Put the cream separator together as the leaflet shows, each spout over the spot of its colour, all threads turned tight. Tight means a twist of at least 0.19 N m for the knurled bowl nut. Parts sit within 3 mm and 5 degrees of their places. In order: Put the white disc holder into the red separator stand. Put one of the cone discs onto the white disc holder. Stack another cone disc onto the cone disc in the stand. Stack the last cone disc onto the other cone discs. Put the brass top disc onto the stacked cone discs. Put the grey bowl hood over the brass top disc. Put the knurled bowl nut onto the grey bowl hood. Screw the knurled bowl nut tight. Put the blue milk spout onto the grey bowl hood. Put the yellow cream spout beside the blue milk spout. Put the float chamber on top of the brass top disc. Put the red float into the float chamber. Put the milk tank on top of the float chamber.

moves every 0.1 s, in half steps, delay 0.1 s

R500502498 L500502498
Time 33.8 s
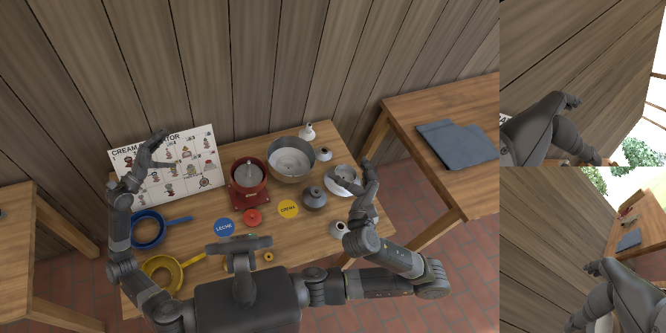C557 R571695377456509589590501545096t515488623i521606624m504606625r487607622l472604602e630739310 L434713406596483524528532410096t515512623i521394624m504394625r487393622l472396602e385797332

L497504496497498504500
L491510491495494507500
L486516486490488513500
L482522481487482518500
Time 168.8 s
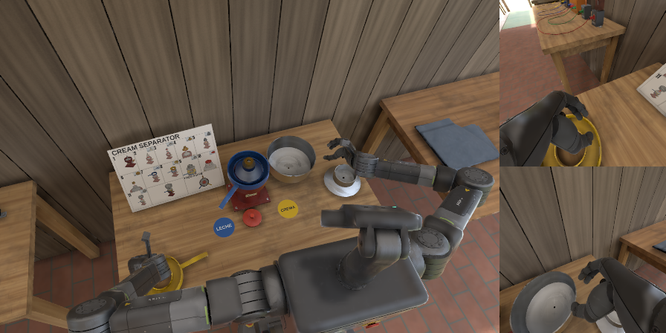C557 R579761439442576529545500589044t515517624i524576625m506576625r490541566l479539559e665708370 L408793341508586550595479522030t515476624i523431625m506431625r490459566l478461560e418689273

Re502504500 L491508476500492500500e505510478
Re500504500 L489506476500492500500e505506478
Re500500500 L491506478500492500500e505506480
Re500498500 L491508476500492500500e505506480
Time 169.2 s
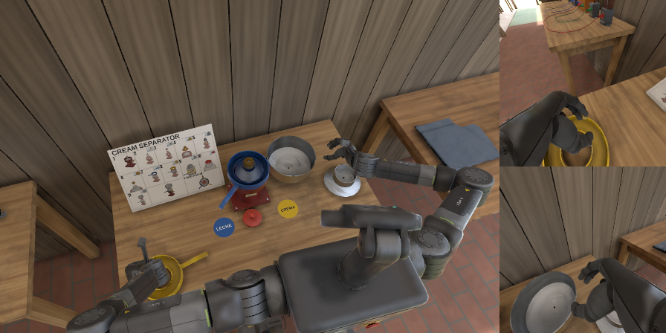C557 R579761439442576529545500589044t515517624i524576625m506576625r490541566l479539559e665709370 L406794336505586551594478527030t515476624i523431625m506431625r490459566l478461560e419690268

L491506478500492500500e505506480
Re498504500 L491506476500492500500e507506480
L491508476498494500500e505506480
Re500502498 L485510467500490500500e509508472
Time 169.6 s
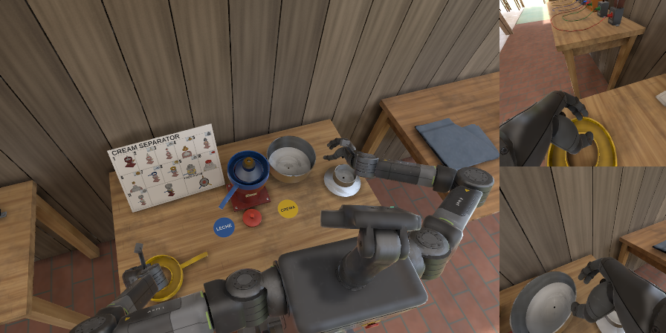C557 R579761439442576529545500589044t515517624i524576625m506576625r490541566l479539559e665709370 L404795331502586551592478532030t515476624i523431625m506431625r490459566l478461560e420692264

Re500504498 L476522443500484498500e516516457
Re498494502 L473524437502482498500e520518453
L480532449500488498500e517522467
L489526470500494500500e509520484
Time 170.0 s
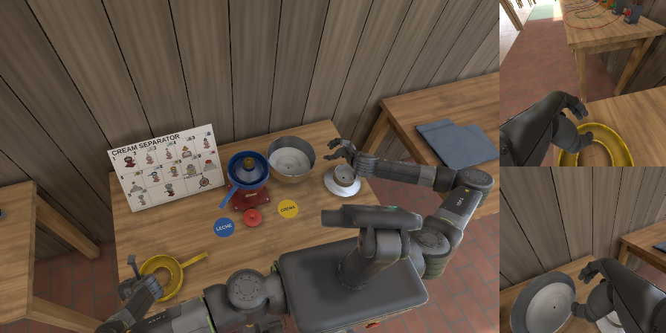C557 R579761439442576529545500589044t515517624i524576625m506576625r490541566l479539559e665709370 L399799321498586552589477541030t515476624i523431625m506431625r490459566l478461560e423694256

L495514488e506512490
hold
hold
L500502502
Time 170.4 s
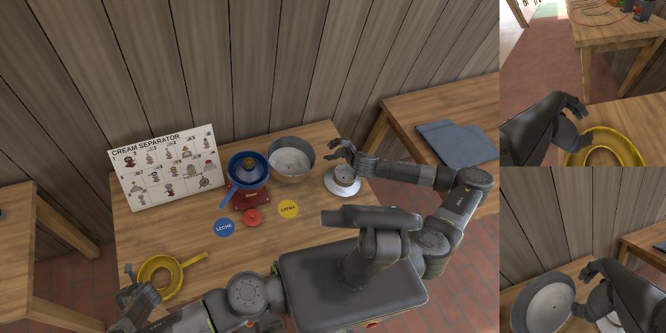C557 R579761439442576529545500589044t515517624i524576625m506576625r490541566l479539559e665709370 L397802317497586552587477543030t515476624i523431625m506431625r490459566l478461560e424697254

hold
L498504508498504498500
L495504516494510498500
L493506522492518496500
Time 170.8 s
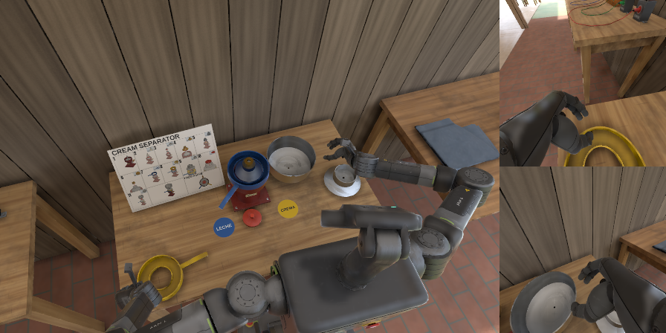C557 R579761439442576529545500589044t515517624i524576625m506576625r490541566l479539559e665709370 L397802318498586551588477542030t515476624i523431625m506431625r490459566l478461560e424697254

L491508526490524496500e483488533
L491512526486528497500e482488541
L493516528486530495500e482494543
L493520526484530495500e486498541
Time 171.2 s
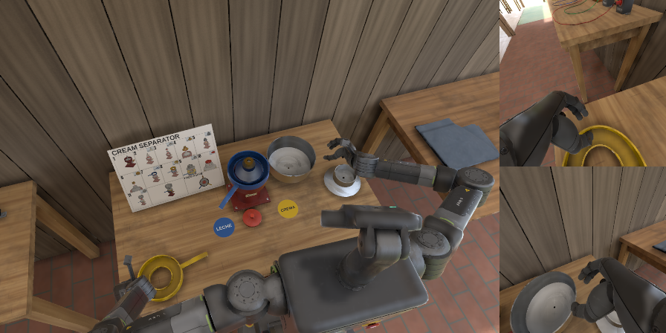C557 R579761439442576529545500589044t515517624i524576625m506576625r490541566l479539559e665709370 L396804323507589544593478530030t515476624i523431625m506431625r490459566l478461560e421695261

L495524520486528497500e488504537
L497516512490520498500e493504524
L498508504
hold
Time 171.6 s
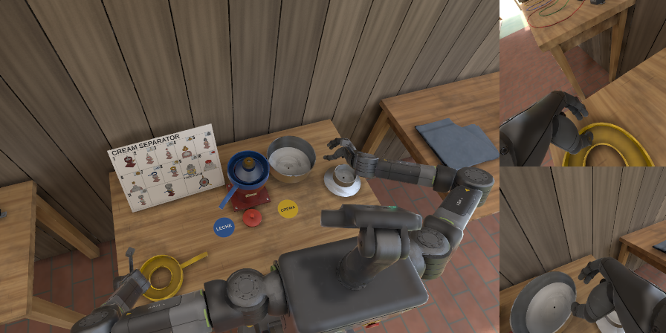C557 R579761439442576529545500589044t515517624i524576625m506576625r490541566l479539559e665708370 L395808327518593533596477513030t515476624i523431625m506431625r490459566l478461560e419695269

hold
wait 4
L502502502
hold
hold
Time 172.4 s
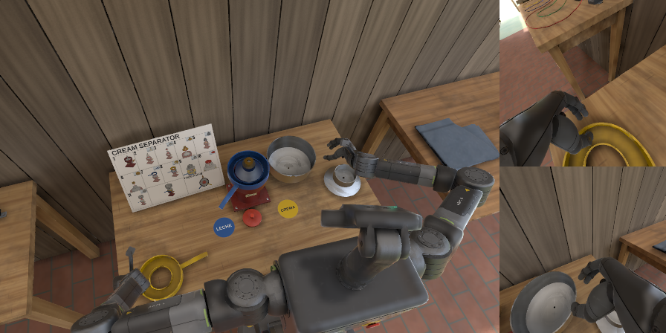C557 R579761439442576529545500589044t515517624i524576625m506576625r490541566l479539559e665709370 L395808327518593533596477513030t515476624i523431625m506431625r490459566l478461560e419695269

hold
L498514502496508500500t500496500i500503500m500504500
L498526504492516500500
L500536506494514500500i500504500m500505500
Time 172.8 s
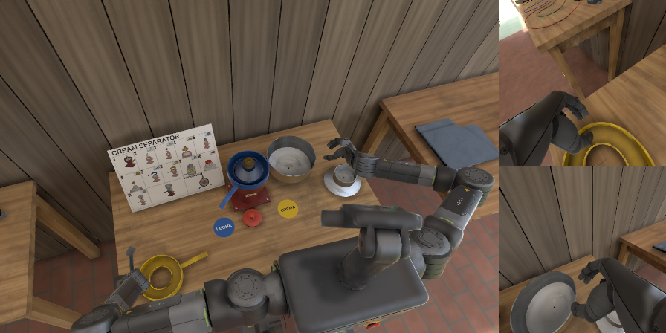C557 R579761439442576529545500589044t515517624i524576625m506576625r490541566l479539559e665709370 L395810327519593530597477510026t515474624i523433625m506433625r490459566l478461560e418696272

L500536504t500497500i500504500m500505500
L502526502m500504500e499514520
Lt499497500i500504500m500505500e502508504
Lt499497500i500504500m500505500
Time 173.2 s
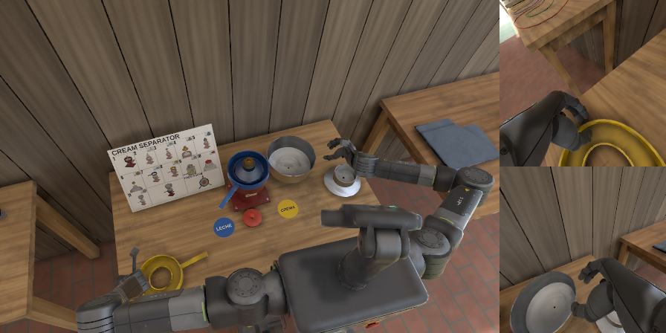C557 R579761439442576529545500589044t515517624i524576625m506576625r490541566l479539559e665709370 L395816328520594528597477506018t516471624i523437625m506439625r490459566l478461560e417699276

Lt500497500i500504500m500505500
Lt500497500i500504500m500505500
Lt500497500i500504500m500505500
Lt500497500i500504500m500505500
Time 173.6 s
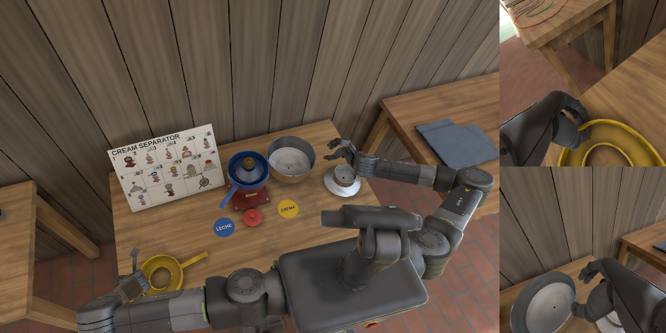C557 R579761439442576529545500589044t515517624i524576625m506576625r490541566l479539559e665709370 L395816327520594528597478506009t515467624i524442625m506444625r490459566l478461560e417699276

Lt500497500i500504500m500504500
Lt500496500i500504500m500499500
Lt500500501i500502500m500501499
Lt501488496i499505498m499507496r500500498l500500499
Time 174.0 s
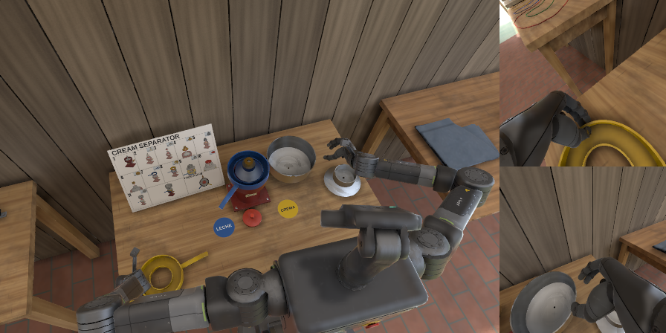C557 R579761439442576529545500589044t515517624i524576625m506576625r490541566l479539559e665709370 L395816328520594528597478506003t515465624i524447625m506448626r490459566l478461560e417699276

Lt503476490i497510495m499514493r500500497l501500497
Lt504468483i497513493m498517490
Lt504470484r500500497l501499497
Lt504468484i497513494m496518490r500500497l501499497
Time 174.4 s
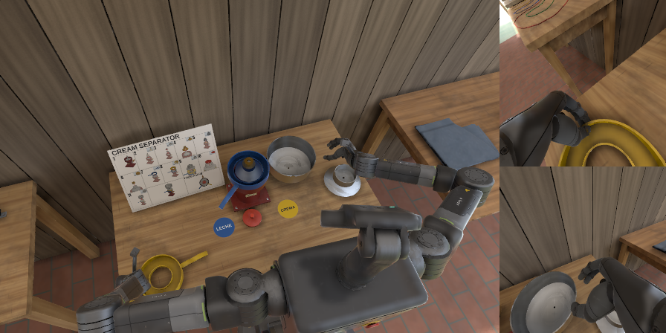C557 R579761439442576529545500589044t515517624i524576625m506576625r490541566l479539559e665709370 L395816327520594528597478506000t516462624i523450624m508449625r490459564l479461557e417699276

L502490500
L502470502i495511495r500500497l500500498
L506446508500502498500
L517426521500506498500t505467483r500500497l500500498
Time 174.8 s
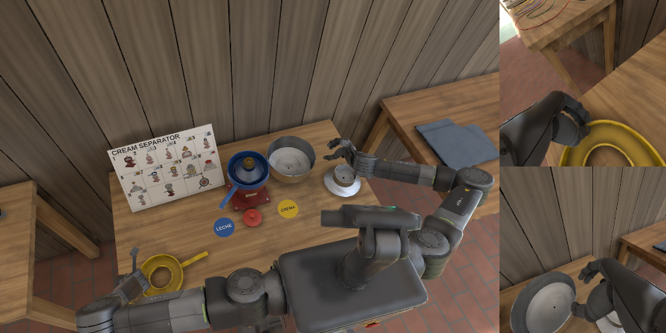C557 R579761439442576529545500589044t515517624i524576625m506576625r490541566l479539559e665709370 L395812328520594528597478506000t515463624i524451624m506450625r490459560l479460554e418696271

L530414537500510498500
L542412550500514500500
L549418560500516500500i497512494r499499498l500499499
L553422568500516498500
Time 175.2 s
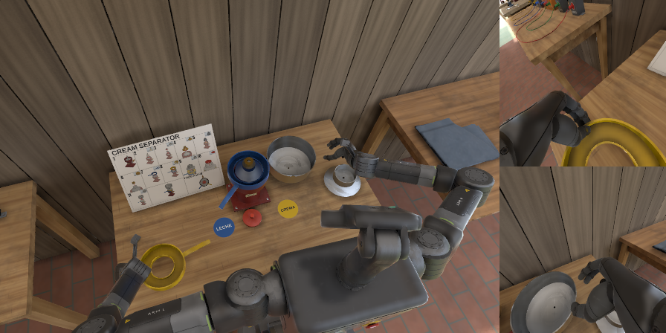C557 R579761439442576529545500589044t515517624i524576625m506576625r490541566l479539559e665709370 L400796334521594526597478500000t515463624i522450624m506450625r491459558l479460552e420693264

L553426570500516498500
L555428570500518498500t504467483i501513494m499515491r500498499l500499499
L555430570500520498500
L557430572502520498500
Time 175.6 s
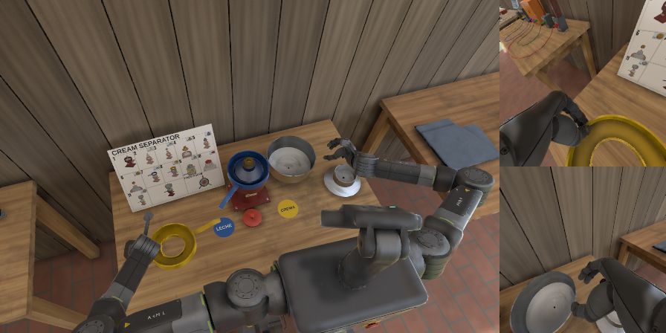C557 R579761439442576529545500589044t515517624i524576625m506576625r490541566l479539559e665709370 L411780348524594523597478489000t516463624i518450624m506451624r490458556l478459551e420693264

L555430572502520500500
L555428572500520500500
L557430572500520498500
L559432574500522498500t502467483i502514493
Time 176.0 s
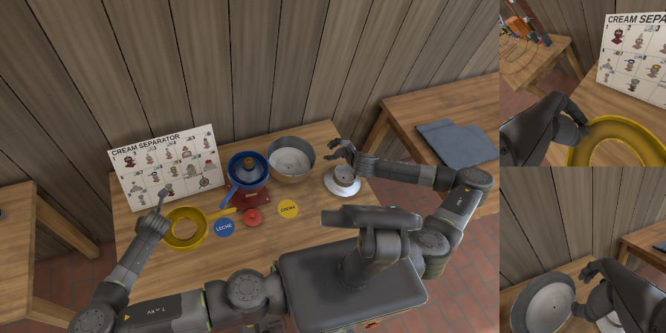C557 R579761439442576529545500589044t515517624i524576625m506576625r490541566l479539559e665709370 L424763364528594519594478473000t515463624i517450624m505451624r490457556l478458551e417694275

L559438574500522498500
L559444578500522498500
L564452581502520500500i498509496
L568458585502520500500i497507497m499516491
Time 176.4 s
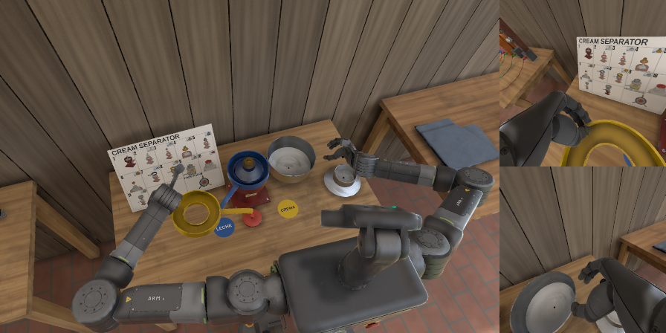C557 R579761439442576529545500589044t515517624i524576625m506576625r490541566l479539559e665709370 L437751380531594514588477459000t514463624i524452623m505450625r490457556l478458551e416694291

L568466585500520498500e510492600
L568474585500520498500e516490597
L570482587500520500500i498510495e524488603
L572488589500520500500
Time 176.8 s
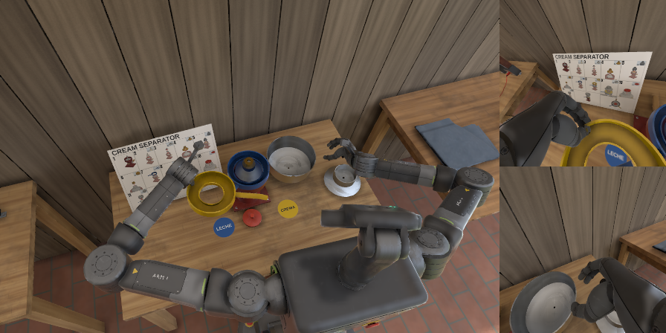C557 R579761439442576529545500589044t515517624i524576625m506576625r490541566l479539559e665709370 L451744398533594509581477446000t515463624i523451624m506450625r490457556l478458551e420693312

L572492589502520498500
L572494591502518498500i497507497
L572498589500516500500
L572498587500514500500
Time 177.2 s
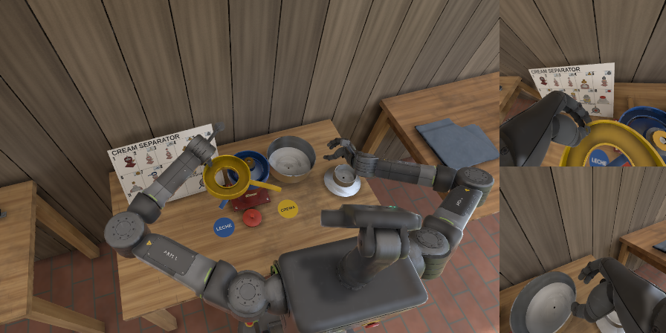C557 R579761439442576529545500589044t515517624i524576625m506576625r490541566l479539559e665709370 L464742415534594505574477437000t515463624i524451624m506450625r490457556l478458551e426693327

L570498585502514498500
L565498579502512498500e561494573
L553502564502508500500e555496558
L538506544502504500500
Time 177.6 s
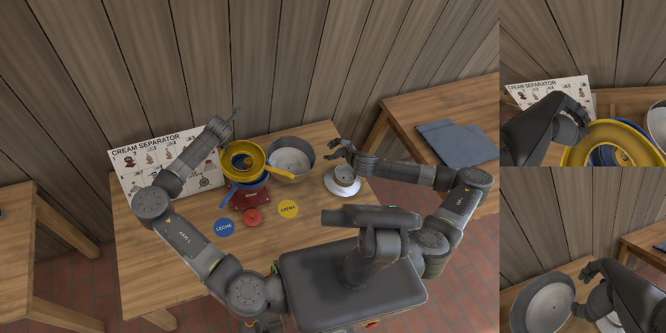C557 R579761439442576529545500589044t515517624i524576625m506576625r490541566l479539559e665709370 L479742432534594502567477430000t515463624i524451624m506450625r490457556l478458551e438693345

L521508525500502500500
L506508510
hold
hold
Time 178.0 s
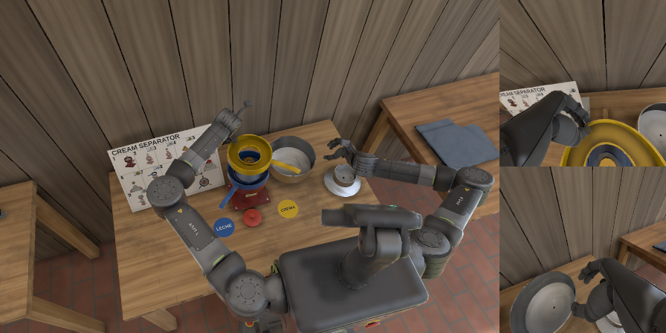C557 R580761439442576529545500589044t515517624i524576625m506576625r490541566l479539559e665709370 L484743439534594501566477428000t515463624i524451624m506450625r490457556l478458551e445693351

hold
hold
hold
L500498496
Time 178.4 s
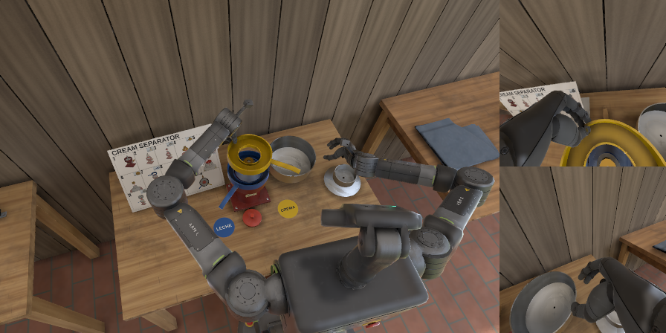C557 R579761439442576529545500589044t515517624i524576625m506576625r490541566l479539559e665709370 L484743439534594501566477428000t515463624i524451624m506450625r490457556l478458551e445693351

hold
hold
hold
L498516498500504496500
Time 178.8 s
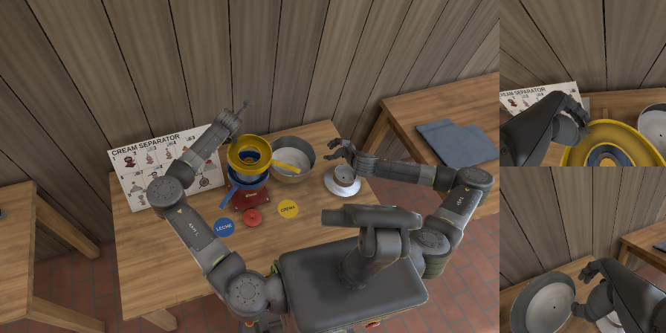C557 R579761439442576529545500589044t515517624i524576625m506576625r490541566l479539559e665709370 L484743439534594501566477428000t515463624i524451624m506450625r490457556l478458551e445693351

L498532498502508492500
L498550498502508490500
L498558500502508490500
L500562500500506492500
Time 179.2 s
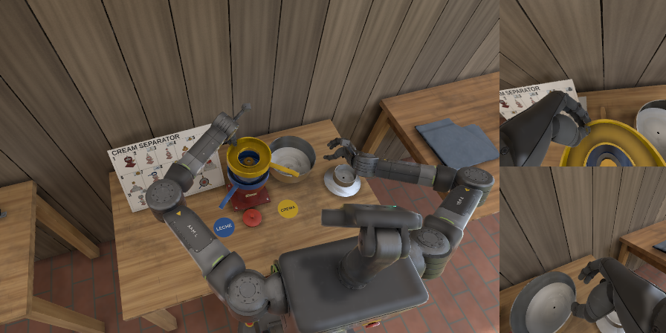C557 R579761439442576529545500589044t515517624i524576625m506576625r490541566l479539559e665709370 L484749439538593501562475425000t515463624i524451624m506450625r490457556l478458551e443697350

L500560498500502496500
L502548498e504516502
L500536498
L500518498
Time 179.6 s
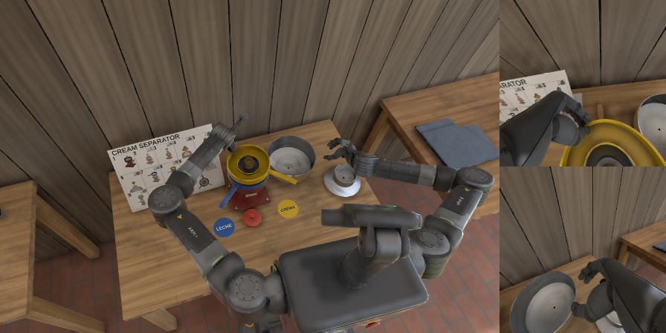C557 R579761439442576529545500589044t515517624i524576625m506576625r490541566l479539559e665709370 L484762439540591500559474424000t515463624i523451624m506450625r490457556l478458551e444703349

hold
hold
Lt504466483m498517490
hold
R510508500500502500500t500505500i500495500m500495500 L500504498500500500500t501482493i499504498m499509495
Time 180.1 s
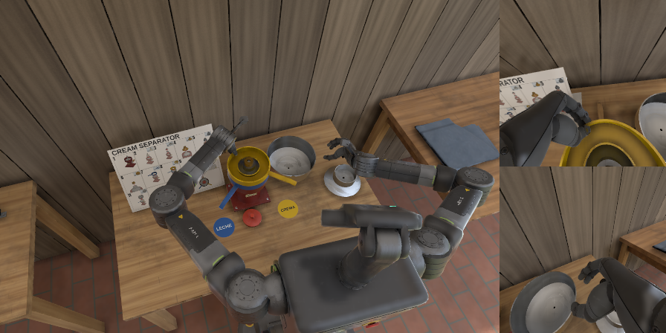C557 R579761439442576529545500589044t515517624i524576625m506576625r490541566l479539559e665709370 L484763439540591500559474424000t515463624i523451624m506450625r490457556l478458551e444704349

R526518503498506500500 L500502500t499500500i500501500m499500500
R546532506496512502500i500495500m500495500 Lt500501500i500499500m500499500
R562544507496520502500t500504500i500497500m500496500 L500500498t500501499i500498500m500498500
R576556509494528502500m500498500 L498492498t500500499i500497500m500497500
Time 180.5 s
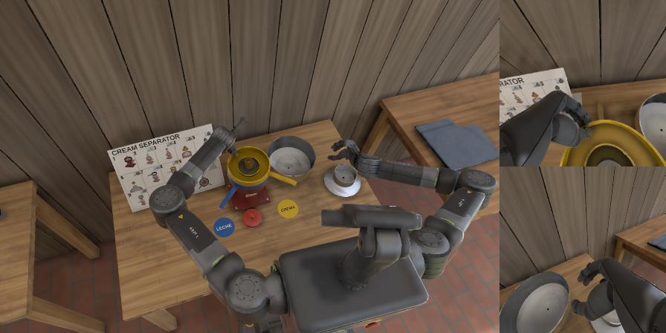C557 R588767440444576532552503585033t515522624i524570625m506570625r490541566l479539559e668710366 L484763439540592500559474424002t515466624i524450624m506449625r490457556l478458551e444704349

R585562510494534502500t501511498i499495499m500495498r500500498l500500498 L496476496t500501499i500497500m500497500
R591566510492536504500t500501500i500499500m500499500r500499500l499500500e511508483 L489460486502498500500t500507500i500490501m500488500r500502504l500501503
R591566510492536506500m500501500r500500501l500500501e507508488 L479454469506496500500i500489501r500501503
R587564510494534504500m500502501l500500501e506508490 L468460451514492497500t500504501i500491501r500502507l501502506
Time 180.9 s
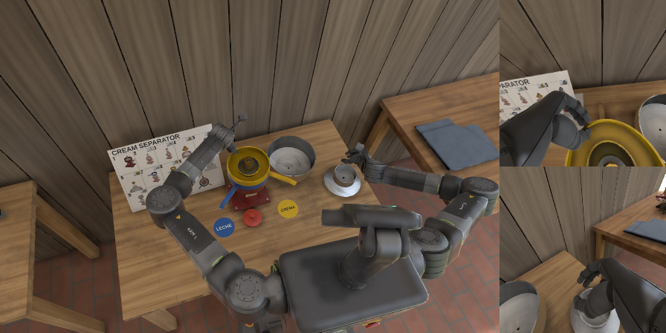C557 R607780443451577541571509569027t515527624i524568625m506568625r490540565l478539559e670712363 L482756437540591502560475424017t515471624i524441625m506439625r490458559l478459553e440701346

R576564509494528504500 L461476440520486493500m500497500l500501503
R560556507496520502500 L461492436526482493500t500499500i500498500r500500504
R540548504498512500500 L465502437528480493500r500500502l500500502
R520532501 L469506441526480495500r500500502
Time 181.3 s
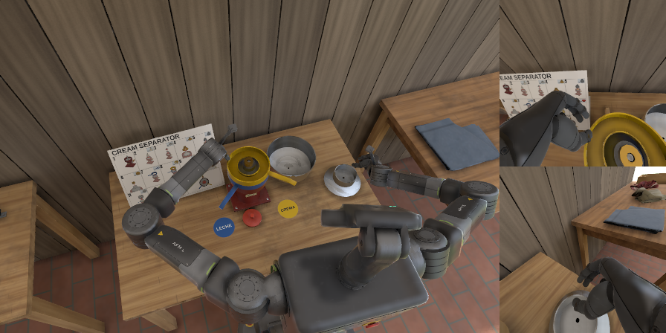C557 R619791445455577546581512558029t515525624i524568625m506569625r490541566l479539560e670714362 L475753426542588520567484428021t515472624i524436625m506436625r490459564l478460556e430701334

L469512441526480495500
L470518445526482497500l501500502
L472526449524484497500r500500501
L480532463520488497500
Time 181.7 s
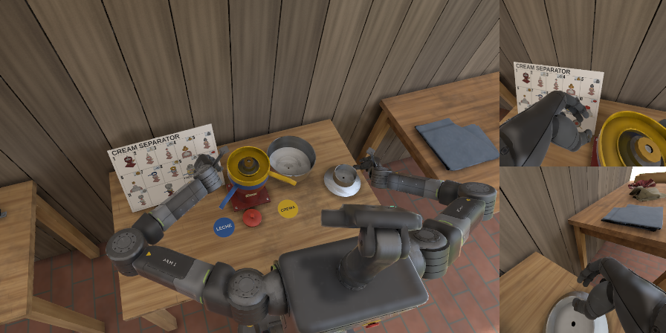C557 R621793445456577546581512557029t515525624i524568625m506569625r490541566l479539560e670716362 L469755416540582541576495435020t515471624i524436625m506436625r490459565l479461559e423705318

R500502500 L491536478514490499500e495518476
L498530492508494500500e500510494
L500516498504498500500
L500506500
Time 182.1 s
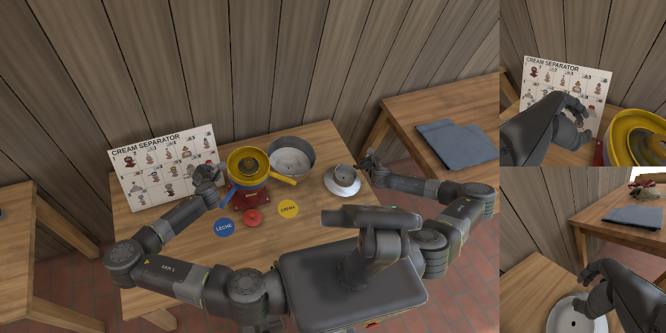C557 R621794445456577546581512557029t515525624i524568625m506569625r490541566l479539560e670716362 L467761412539577551580500440020t515471624i524436625m506436625r490459566l479461559e421709312

hold
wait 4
L498502500
hold
L500502500
